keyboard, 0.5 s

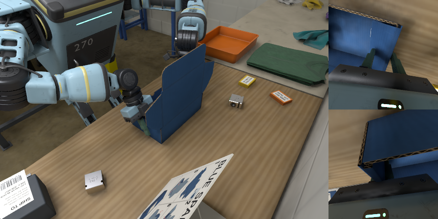R -77 571 511, 33 90 -29, 66 0 75, 9. L 65 533 693, -4 99 -16, 66 14 74, 44. Base. Camera 595, -2 68 74, 100 4 0

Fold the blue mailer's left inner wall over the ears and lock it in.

R> x9 L> d4 f23 s5 k3 q1 l14 x4
